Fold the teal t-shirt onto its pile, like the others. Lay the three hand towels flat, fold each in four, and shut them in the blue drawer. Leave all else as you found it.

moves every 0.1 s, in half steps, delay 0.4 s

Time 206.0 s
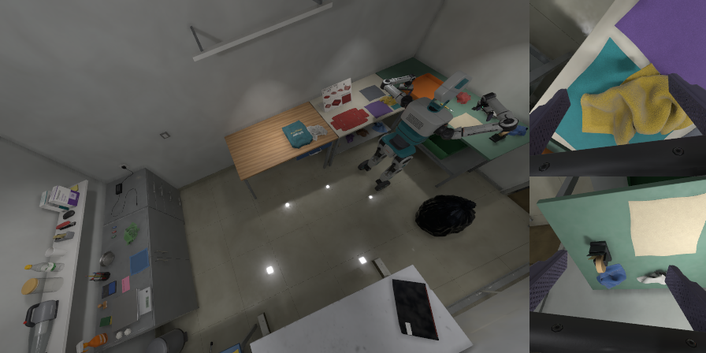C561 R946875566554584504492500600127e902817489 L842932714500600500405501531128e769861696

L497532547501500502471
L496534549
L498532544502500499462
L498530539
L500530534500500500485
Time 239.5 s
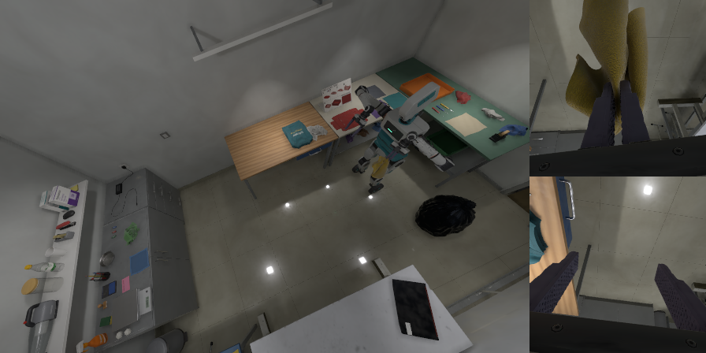C561 R644872549454587481538500408100e680824638 L695860451461588475553500415008e773826418

B565500499
B567500500
B569500500
B570500499
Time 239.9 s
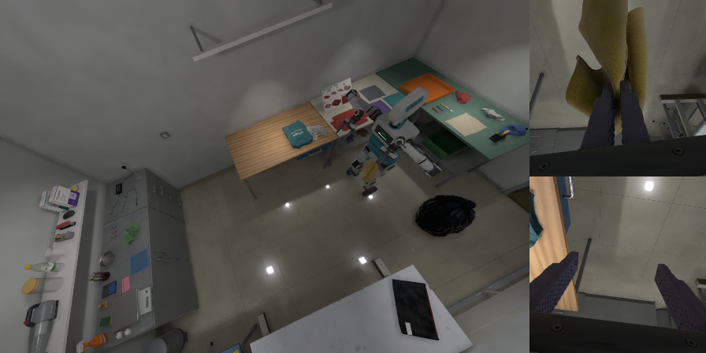C561 R621872540453587481538500407100e657824628 L671860442460588475553500415008e750826409

B571500499
B573500500
B574500500
B574500499
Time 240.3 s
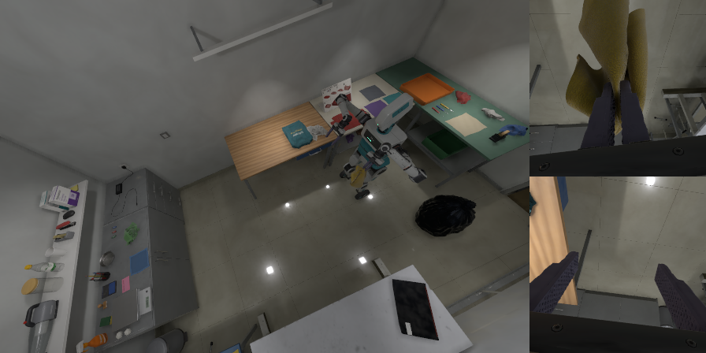C561 R593872529453587481538500407100e630824618 L643860431460588475553500415008e723826398

B574500499
B575500499
B575500500
B574500500
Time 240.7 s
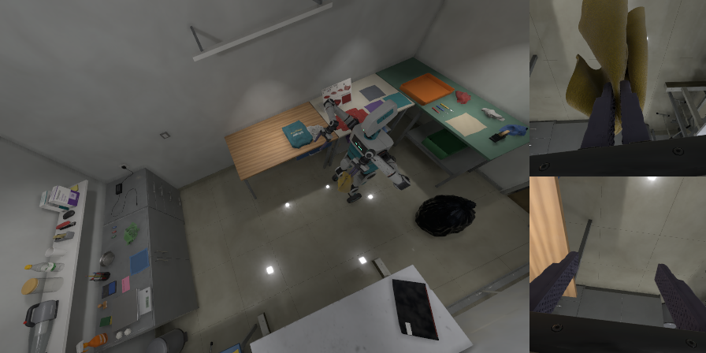C561 R563872517454587481538500407100e600824606 L613860419461588475553500415008e693826386

B573500499
B573500499
B572500499
B571500500
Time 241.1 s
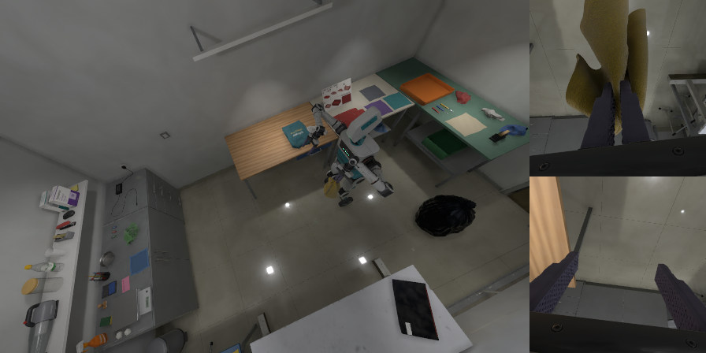C561 R532872505454587482538500407100e570824594 L582860407460588475553500415008e662826374

B569500500
B567500499
B565500499
B563500500
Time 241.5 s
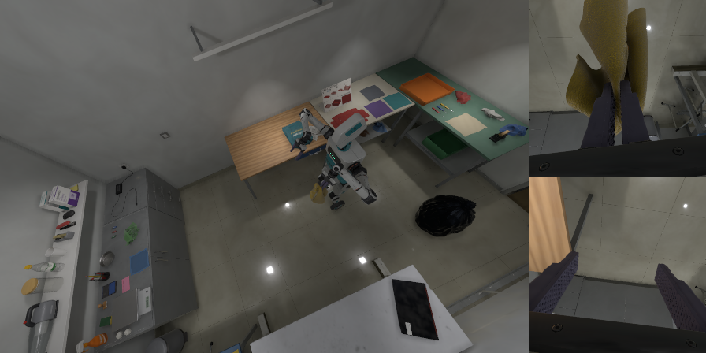C561 R502872494453587482537500407100e540824582 L552860395460588475553500415008e631826362

B560500500
B557500499
B555500499
B552500500
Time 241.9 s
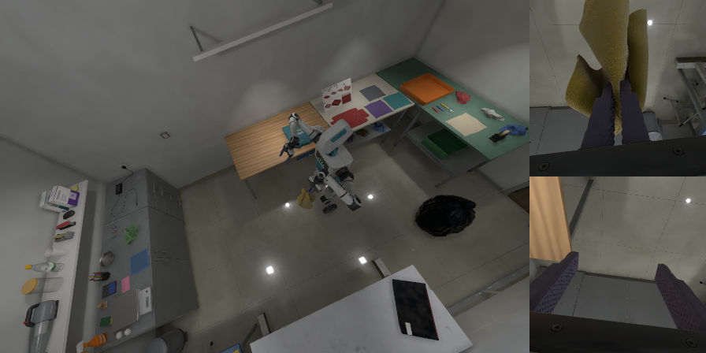C561 R475872483453587482537500407100e512824571 L525860385460588475552500415008e603826351

B549500500
B545500500
B542500499
B538499499
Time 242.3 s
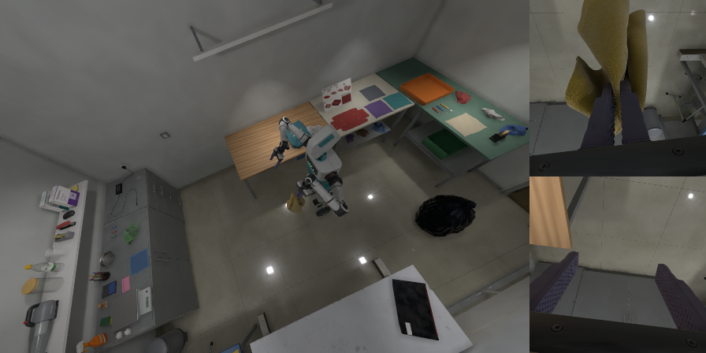C561 R451872474453587482537500407100e489824562 L501860376460588475552500415008e579826342

B534500500
B530500500
B527500500
B523500500
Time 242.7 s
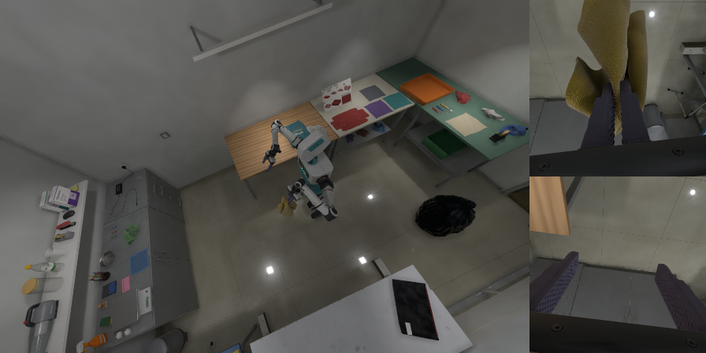C561 R433872467453587482537500407100e470824555 L483860369460588476552500415008e560826334

B518500500
B514500500
B510500500
B505500500
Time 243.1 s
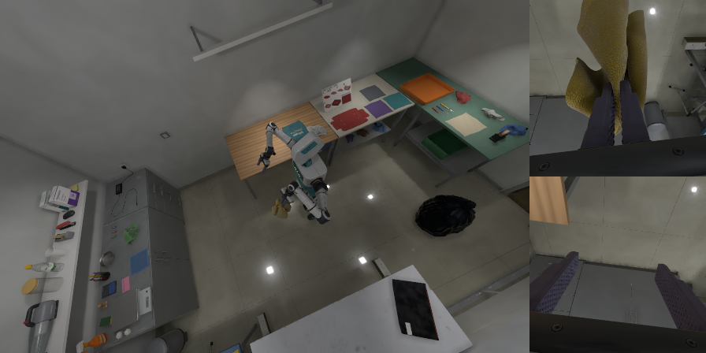C561 R421872463453587482537500407100e457824550 L471860364460588476552500415008e547826329

hold
hold
hold
hold
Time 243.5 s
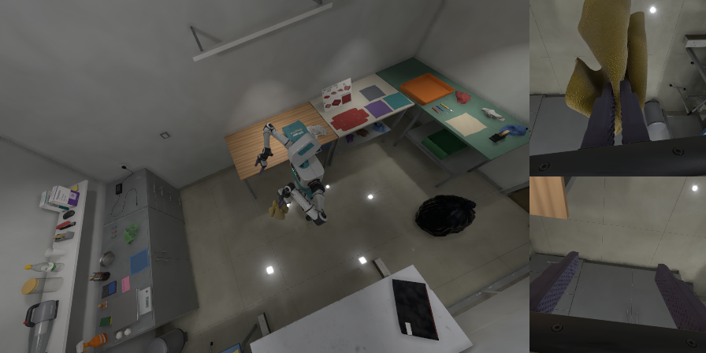C561 R416872461453587482537500407100e451824548 L465860362460588476552500415008e541826327

hold
hold
hold
hold
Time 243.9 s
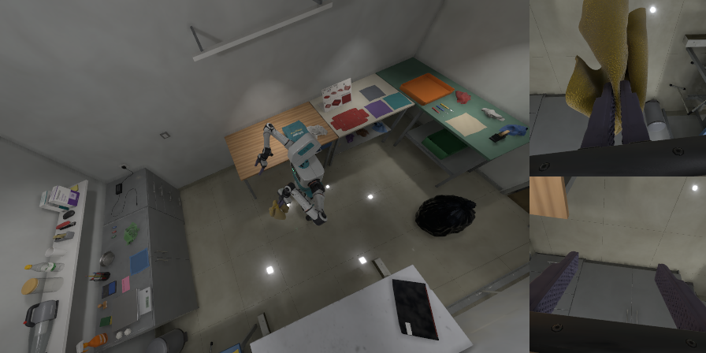C561 R416872461453587482537500407100e450824548 L466860362460588475552500415008e541826327

hold
hold
B503500500
B508500500
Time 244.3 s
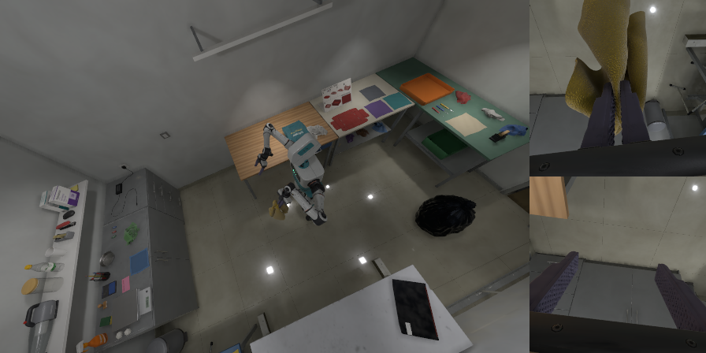C561 R416872461453587482537500407100e450824548 L466860362460588475552500415008e541826327

B513500500
B516500500
B520500500
B524500500
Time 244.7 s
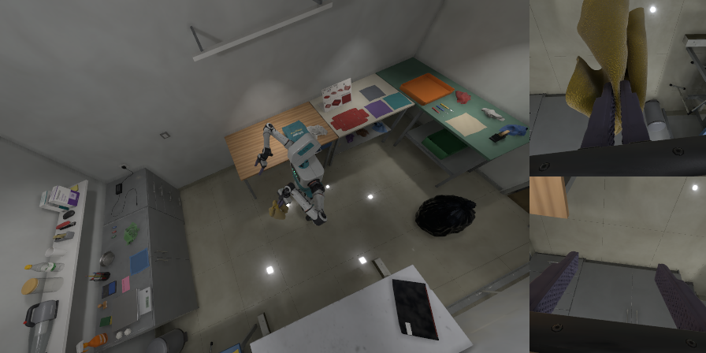C561 R415872461453586482537500407100e450824547 L465860362460588475552500415008e540826327

B528500500
B532500500
B535500500
B539500500
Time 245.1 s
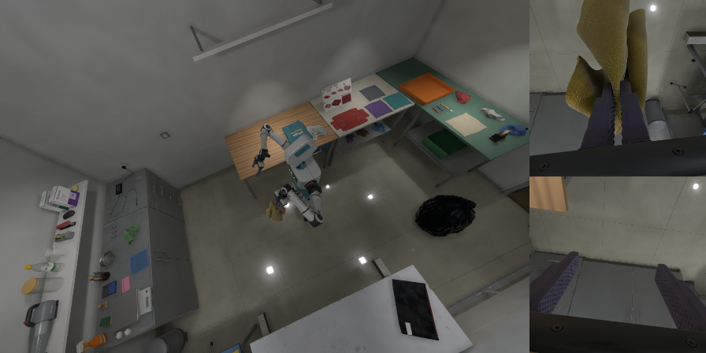C561 R408872458453586482537500407100e444824545 L458860359460588475552500415008e534826324

B542500500
B546500500
B549500500
B552500500
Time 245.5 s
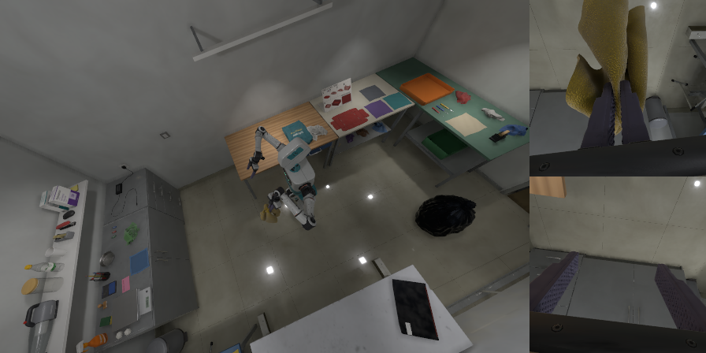C561 R394872453453587482537500407100e431824540 L444860354460588475552500415008e521826319

B555500500
B557500499
B560500499
B562500500
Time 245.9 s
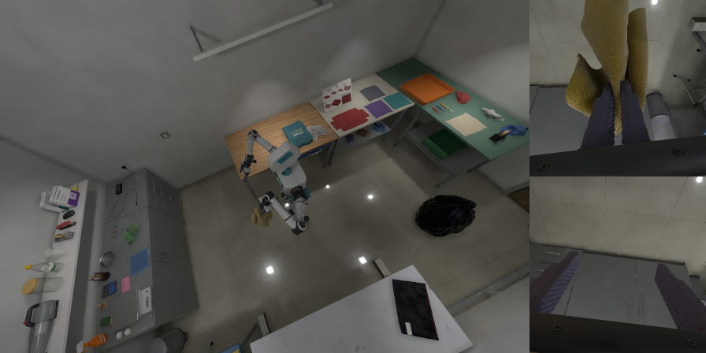C561 R375872445453587482537500407100e412824533 L425860346460588475552500415008e503826312

B565500500
B567500500
B568500500
B570500500
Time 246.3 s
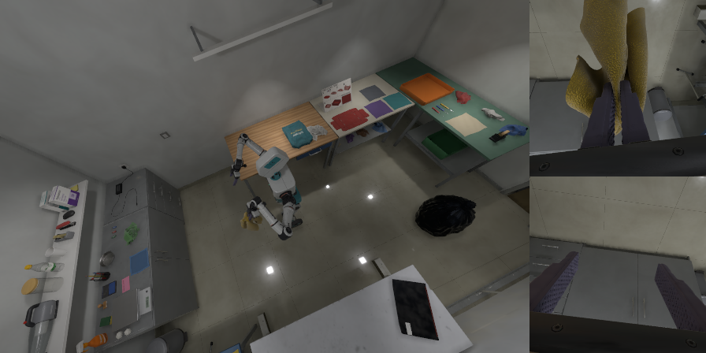C561 R351872436453587482537500407100e389824524 L401860337460588476552500415008e479826303

B571500500
B572500500
B573500500
B575500500
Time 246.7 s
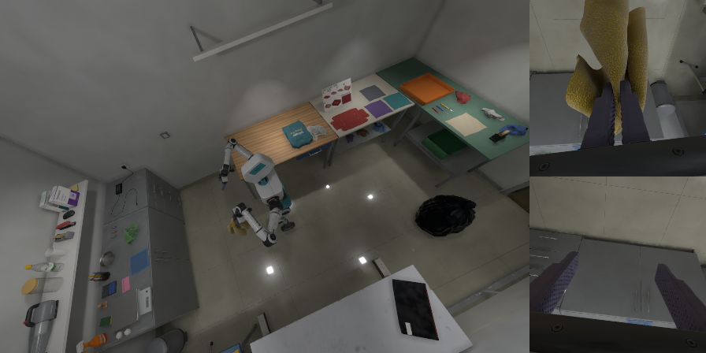C561 R320872424453587482537500407100e354824510 L369860325460588476552500415008e444826290

B575500500
B575500500
B575500499
B575500499
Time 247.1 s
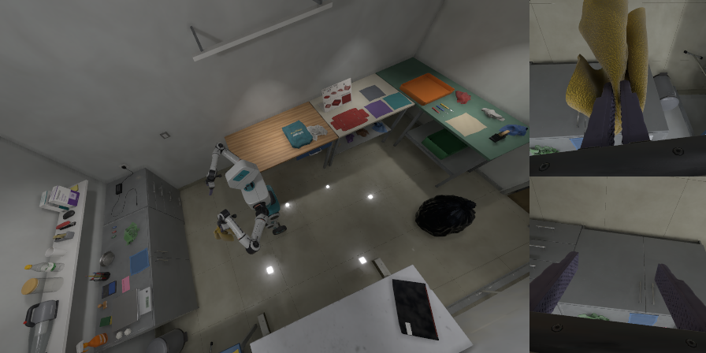C561 R293872414453587482537500407100e332824502 L343860315460588476552500415008e422826281

B574500500
B573500500
B573500500
B572500500
